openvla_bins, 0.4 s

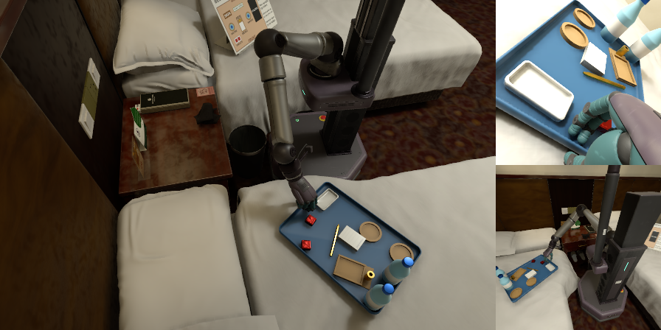R 210 142 1138, 1 60 80, 66 60 -45, 18, tips 15 32 124, 24 65 125, 6 63 125, -10 41 61, -22 40 55. Base. Camera 1546, -1 -59 -80

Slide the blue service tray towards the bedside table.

128 113 109 128 128 128 43 128 128 128 128 127 128 128 128 128 128 128 130 128 128 129 128 128 128
